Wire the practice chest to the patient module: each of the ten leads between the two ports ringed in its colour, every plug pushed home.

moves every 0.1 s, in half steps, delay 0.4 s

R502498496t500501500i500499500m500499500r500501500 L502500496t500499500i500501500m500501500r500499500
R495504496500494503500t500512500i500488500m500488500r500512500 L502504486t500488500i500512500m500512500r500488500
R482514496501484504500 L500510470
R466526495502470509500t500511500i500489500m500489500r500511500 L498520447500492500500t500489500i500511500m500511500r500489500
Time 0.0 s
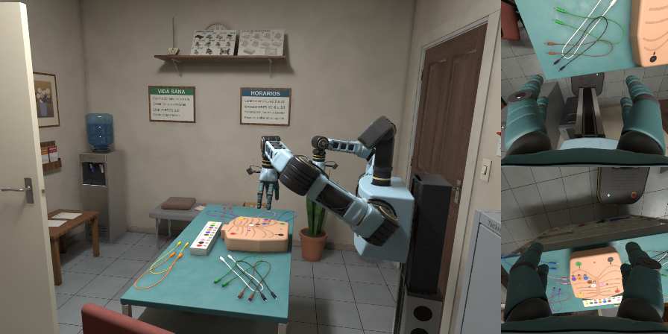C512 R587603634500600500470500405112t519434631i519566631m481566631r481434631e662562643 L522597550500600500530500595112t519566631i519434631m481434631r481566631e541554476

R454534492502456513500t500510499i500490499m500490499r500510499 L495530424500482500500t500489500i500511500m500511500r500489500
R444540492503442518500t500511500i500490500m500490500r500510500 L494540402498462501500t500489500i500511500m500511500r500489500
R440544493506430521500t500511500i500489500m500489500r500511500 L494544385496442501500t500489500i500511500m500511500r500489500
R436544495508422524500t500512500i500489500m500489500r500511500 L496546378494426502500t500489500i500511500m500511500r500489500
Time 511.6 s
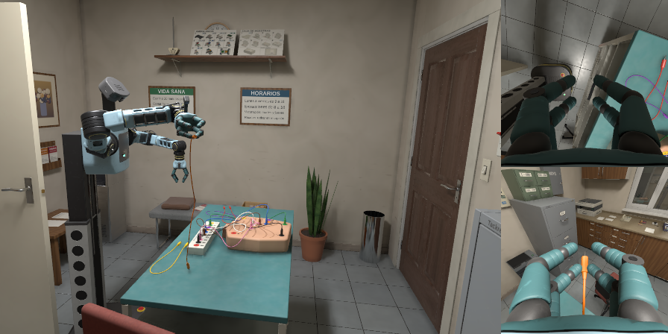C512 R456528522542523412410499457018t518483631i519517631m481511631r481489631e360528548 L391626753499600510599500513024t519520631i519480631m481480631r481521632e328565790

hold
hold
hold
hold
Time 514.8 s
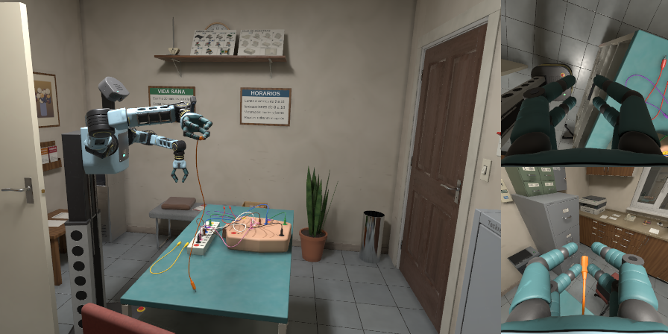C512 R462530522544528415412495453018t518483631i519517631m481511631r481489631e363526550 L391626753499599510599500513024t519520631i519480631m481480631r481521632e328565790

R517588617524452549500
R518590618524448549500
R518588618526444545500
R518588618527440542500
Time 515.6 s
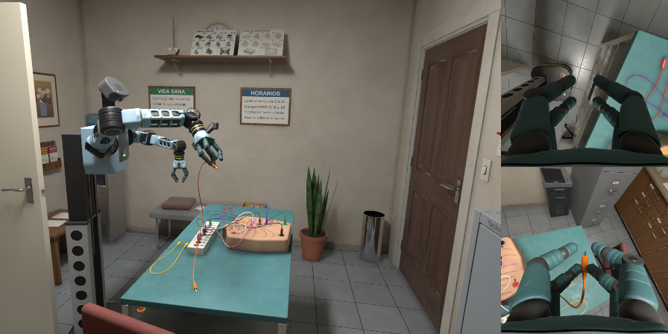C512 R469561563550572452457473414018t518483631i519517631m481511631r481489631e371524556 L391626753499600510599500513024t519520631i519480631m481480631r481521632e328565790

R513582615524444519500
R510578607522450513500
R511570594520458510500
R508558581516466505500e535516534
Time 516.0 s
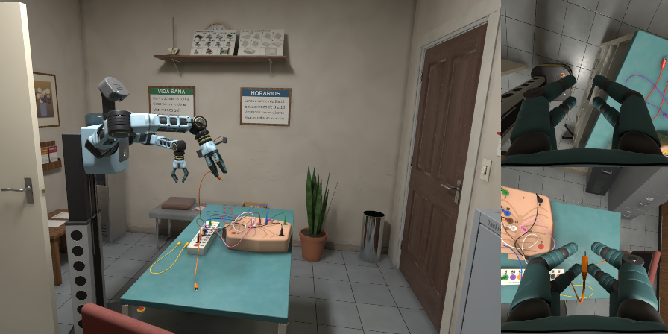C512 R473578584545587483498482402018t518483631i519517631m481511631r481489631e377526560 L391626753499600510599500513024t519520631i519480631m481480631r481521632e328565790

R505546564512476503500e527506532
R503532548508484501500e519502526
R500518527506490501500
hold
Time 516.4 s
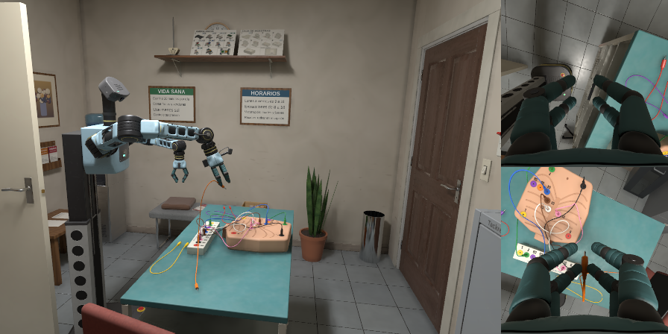C512 R475590601539592504525493403018t518483631i519517631m481511631r481489631e385531565 L391626753499600510599500513024t519520631i519480631m481480631r481521632e328565790

hold
hold
hold
hold
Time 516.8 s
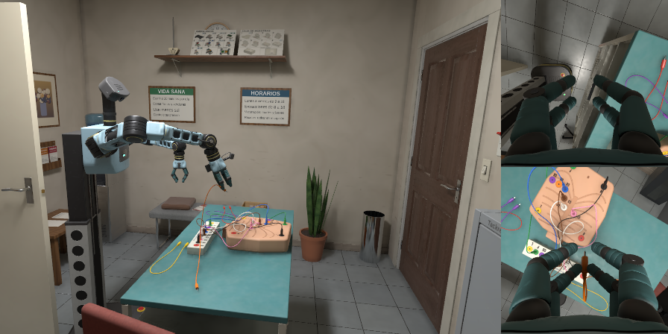C512 R476597611536592514537500407018t518483631i519517631m481511631r481489631e388532569 L391626753499600510599500513024t519520631i519480631m481480631r481521632e328565790

R498498497
R495498494 B501501501
R493498490500502500500 B501501502
R492500489 B502501504
R488500484500502500500 B502501505
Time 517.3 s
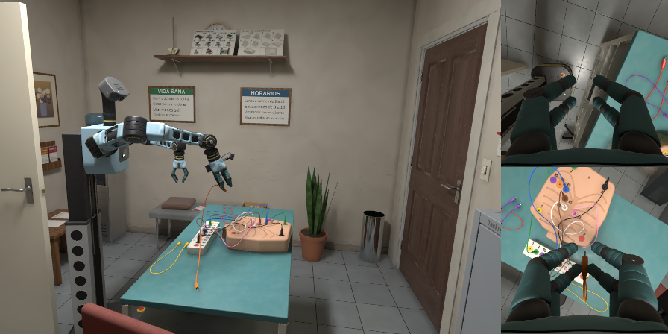C512 R476597612536592515537500407018t518483631i519517631m481511631r481489631e388532569 L391626753499600510599500513024t519520631i519480631m481480631r481521632e328565790

R486500478500502500500 B503502506
R484498472500504500500 B504503507
R482498469500504500500 B504503509
R479498466500506500500 B505503510
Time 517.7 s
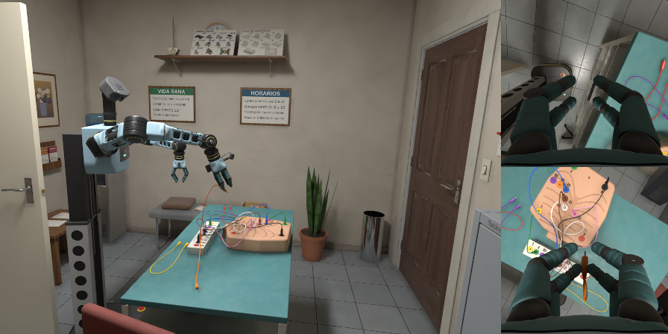C512 R476597612536592515537500407018t518483631i519517631m481511631r481489631e389532569 L391626754499600510599500514024t519520631i519480631m481480631r481521632e328565791

R477498462 B505503511
R473498458500506500500 B506504511
R473500453500506500500 B506504512
R470498450500506500500 B507505514
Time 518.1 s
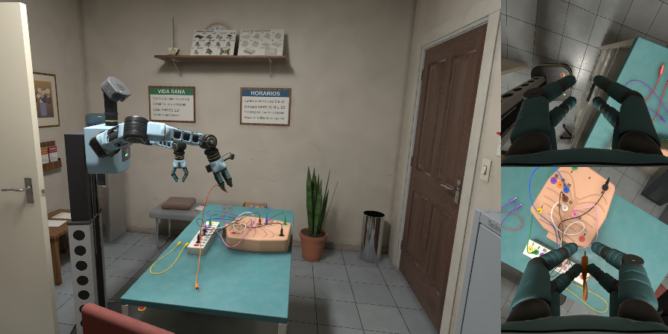C512 R476598612536592515537500407018t518483631i519517631m481511631r481489631e389532568 L390626757498600510599500516024t519520631i519480631m481480631r481521632e326565792

R469498446498508501500 B507505515
R465498443498508501500 B508505516
R465498439498508501500 B508505517
R462500436500508500500 B509506518
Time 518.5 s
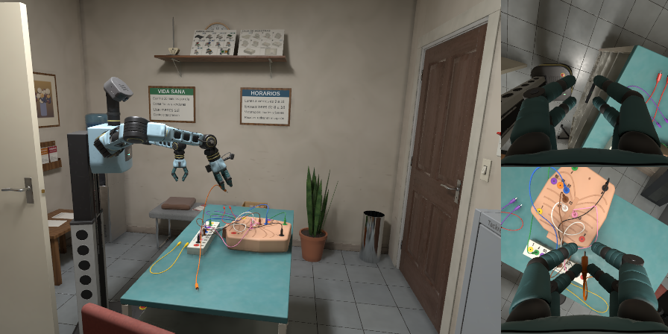C512 R476598612537592515537500407018t518483631i519517631m481511631r481489631e390533567 L389626762498600510598500520024t519520631i519480631m481480631r481521632e324565795

R460500430501508502500 B509507519
R459498431501510502500 B510507520
R458498427498510501500 B510507520
R457498425498510501500 B510507521
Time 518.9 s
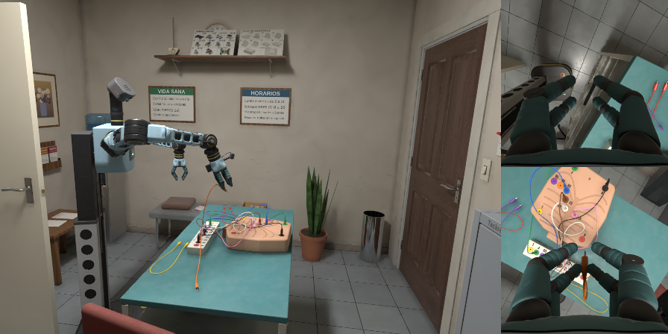C512 R476597612536592514538500407018t518483631i519517631m481511631r481489631e391535566 L387626769498600510597500525024t519520631i519480631m481480631r481521632e321565798

R456500421498510501500 B510507522
R453500420500510500500 B511507522
R452500419500512500500 B512507522
R452500416498512501500 B512508523
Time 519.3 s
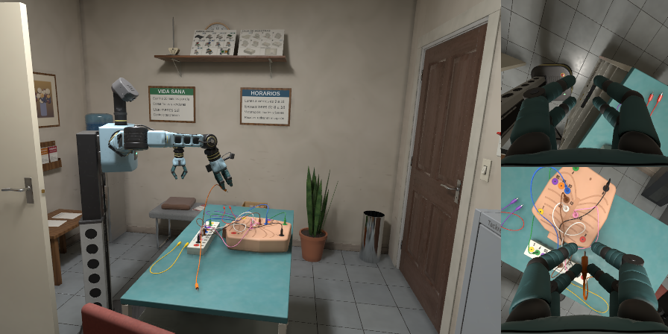C512 R476597613536592515538500407018t518483631i519517631m481511631r481489631e391541565 L384626777497600509595500530024t519520631i519480631m481480631r481521632e317565802

R452498416498512501500 B511508524
R449498415498512501500 B511508525
R446498411498512501500 B512508525
R448500407498512501500 B513509525
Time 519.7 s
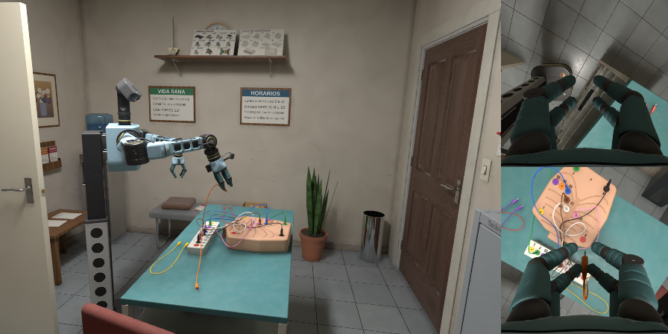C512 R476597613536592516538501408018t518483631i519517631m481511631r481489631e390555566 L381626784497600509593500536024t519520631i519480631m481480631r481521632e312565805

R448500407498512501500 B512509525
R448500407498514501500 B512508525
R445498406498514501500 B512508525
R445498403498514501500 B513508525
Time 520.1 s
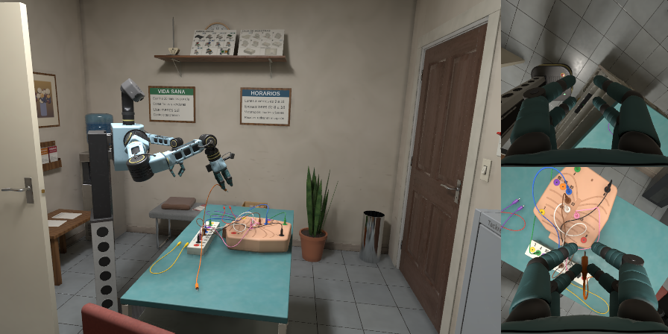C512 R476597613536592516538501408018t518483631i519517631m481511631r481489631e391572573 L376626794496600509590500543024t519520631i519480631m481480631r481521632e306565809

R445500403497512502500 B513509526
R447500405497512502500 B512509526
R448498407498512501500 B512509525
R448496407498514501500 B512508525
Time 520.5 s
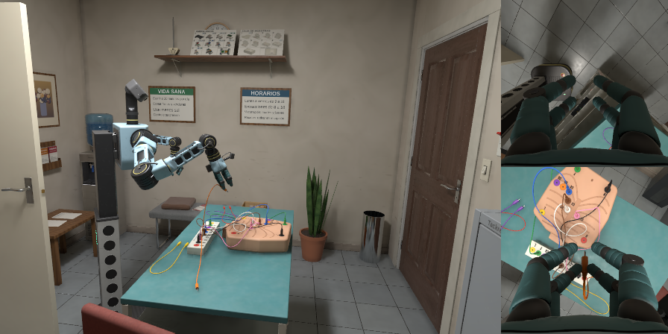C512 R476597614537592516538501408018t518483631i519517631m481511631r481489631e392583584 L371626802495600509587500549024t519520631i519480631m481480631r481521632e299565813

R448498407498514501500 B512508525
R449500408498512501500e456510498 B512508525
R449500408498512501500e456506495 B512508524
R450498410498512501500 B512508523
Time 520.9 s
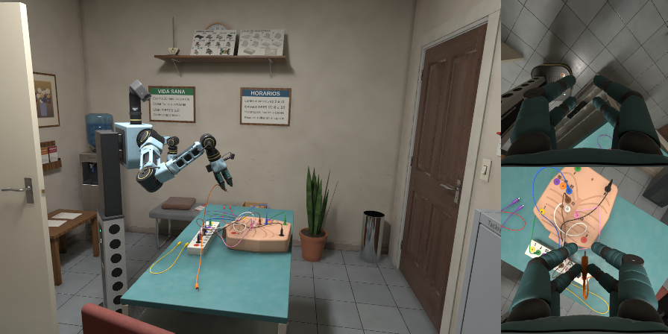C512 R476597614536592516538501408018t518483631i519517631m481511631r481489631e393589596 L364626812494600508583500556024t519520631i519480631m481480631r481521632e293565816

R451496411497512500500 B511508523
R451496414497512500500 B511507523
R453498417498510501500 B511507522
R455498419498510501500 B511507521
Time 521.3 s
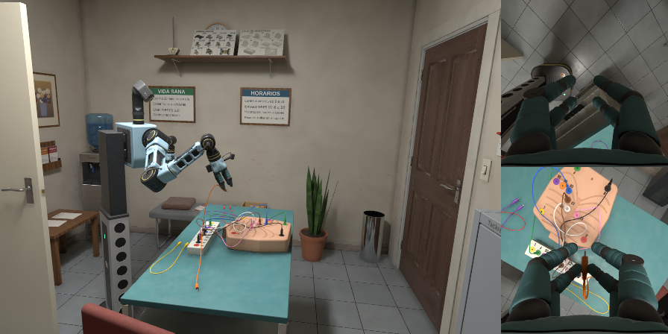C512 R476598613536592516538501408018t518483631i519517631m481511631r481489631e394592606 L358626820494600508578500562024t519520631i519480631m481480631r481521632e286565819

R457500422498510501500 B510507521
R459498425499510498500 B509507520
R459498428500510500500 B509507519
R460498430498510501500 B509506518
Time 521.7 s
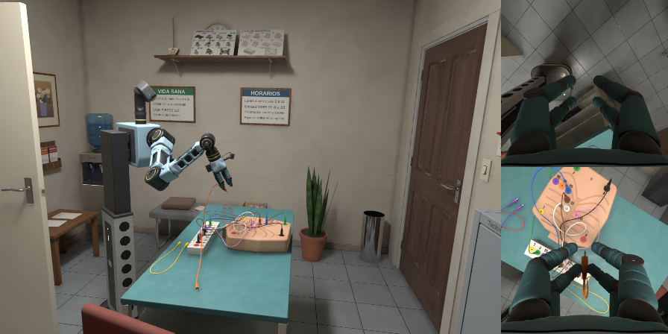C512 R476598613536592515538501408018t518483631i519517631m481511631r481489631e396593616 L351626826493600507574500567024t519520631i519480631m481480631r481521632e280565821

R464498435498510501500 B509505518
R466500438498508501500 B508505517
R469500441500508500500 B508505516
R469498446500506500500e478488491 B507505514
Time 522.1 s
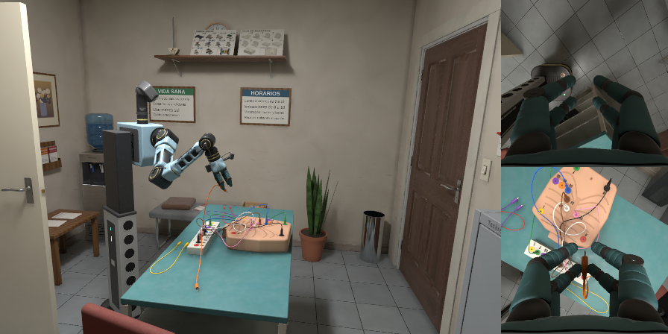C512 R476597613536592516538501407018t518483631i519517631m481511631r481489631e398593624 L345626832493600507570500572024t519520631i519480631m481480631r481521632e274565822

R470498450500506500500 B507505513
R473498453497506500500 B506504513
R476500458498506501500 B506504512
R480500463498506501500 B505503510
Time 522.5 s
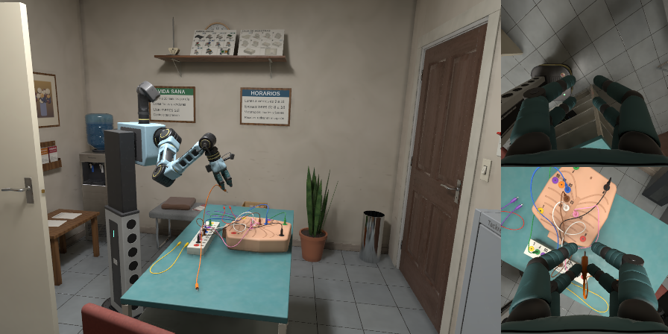C512 R476598613536592515538501407018t518483631i519517631m481511631r481489631e400592630 L340626836493600507566500575024t519520631i519480631m481480631r481521632e269565823

R482500466500506500500 B504503509
R483498470 B504503508
R484500472500504500500 B504503507
R486498478 B503502505
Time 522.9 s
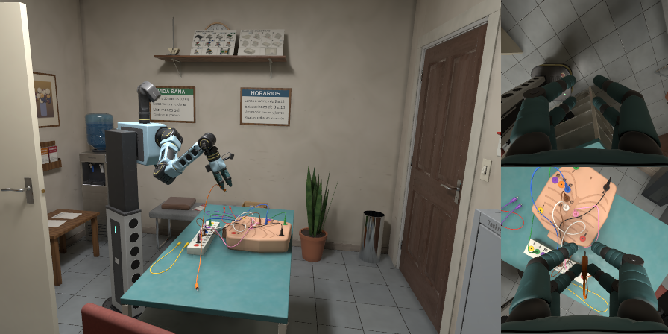C512 R475597613536592515538500408018t518483631i519517631m481511631r481489631e400590634 L336626839492600506564500577024t519520631i519480631m481480631r481521632e265565823

R490500483 B502501504
R493500488 B501501503
R496500491500502500500
hold
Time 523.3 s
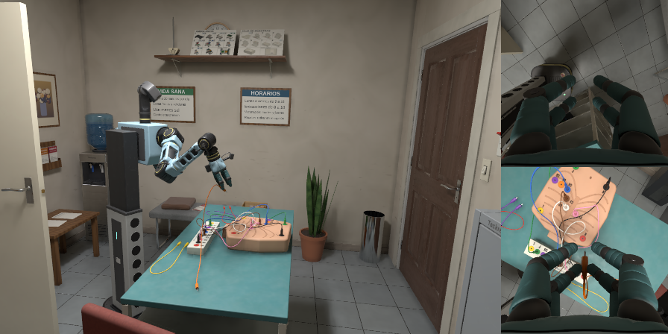C512 R475597612536592515538501407018t518483631i519517631m481511631r481489631e401589637 L333626841492600506562500579024t519520631i519480631m481480631r481521632e263565824

hold
hold
hold
R511498512
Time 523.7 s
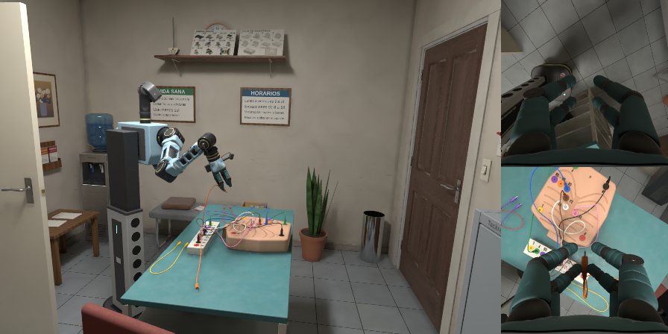C512 R475597612536592515538501407018t518483631i519517631m481511631r481489631e402588638 L332626842492600506561500579024t519520631i519480631m481480631r481521632e262565824

R526498525497496500500
R543500545490486497500
R558500561482474496500
R574500579472460496500
R584500592465448496500
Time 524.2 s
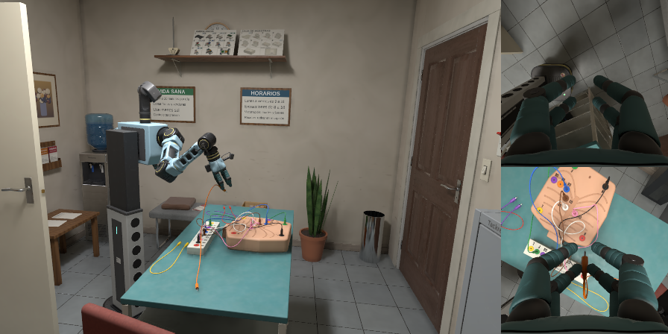C512 R476597612536592515537500407018t518483631i519517631m481511631r481489631e402588638 L332626841492600506561500579024t519520631i519480631m481480631r481521632e262565824

R586502595459438495500
R583504595456434498500
R580508590456432501500
R575512587457432502500
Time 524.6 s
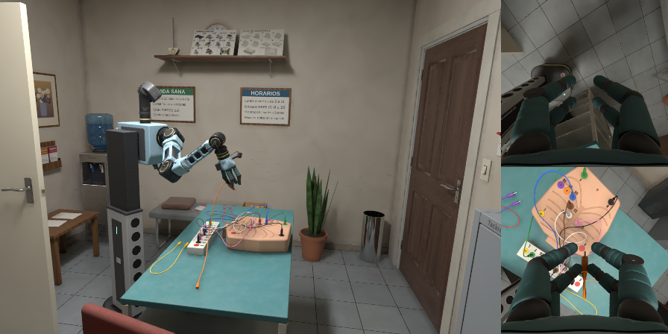C512 R487598624535593509553489416018t518483631i519517631m481511631r481489631e406588638 L332626841492599506561500579024t519520631i519480631m481480631r481521632e262565824

R570522580456432505500e560472510
R566532575458432507500e558476514
R560548570457432509500e557488523
R555562564458432511500
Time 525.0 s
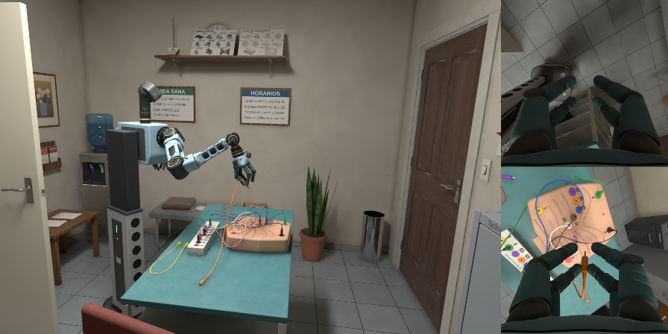C512 R502599640534594498580470449018t518483631i519517631m481511631r481489631e415584638 L333626842492599506561500579024t519520631i519480631m481480631r481521632e262565824

R548578554458432514500e547488523
R542594546458432517500e542490523
R534608539459434518500e542486523
R528614534462436519500e545476524
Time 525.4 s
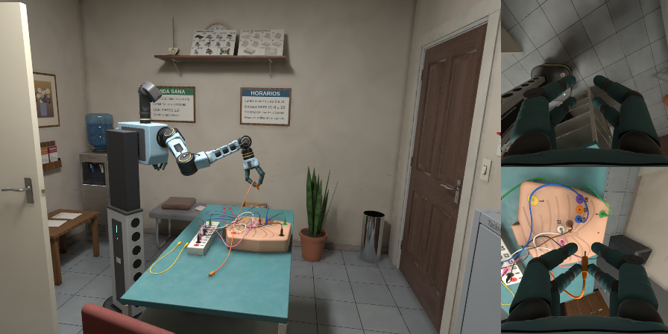C512 R514606653532594486594467494018t518483631i519517631m481511631r481489631e426579640 L333626842492599506561500579024t519520631i519480631m481480631r481521632e262565824

R521612524467444520500
R516606518473454518500
R510590510481468512500
R505574504489480506500
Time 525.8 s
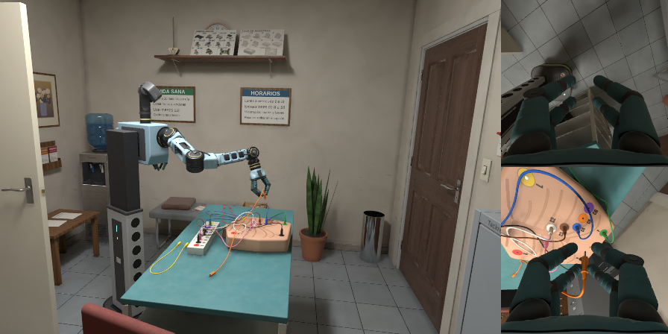C512 R522623662530592474590482540018t518483631i519517631m481511631r481489631e434577645 L333626842492599506561500579024t519520631i519480631m481480631r481521632e262565824

R500554500
R499538498
R497520500
hold
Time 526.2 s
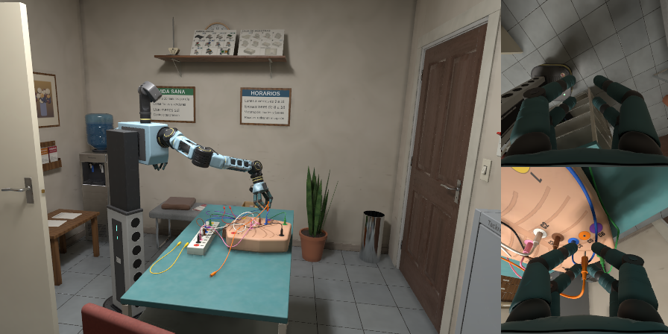C512 R525642665529590467577499563018t518483631i519517631m481511631r481489631e443572650 L333626842492599506561500579024t519520631i519480631m481480631r481521632e262565824

R497500500
hold
hold
hold
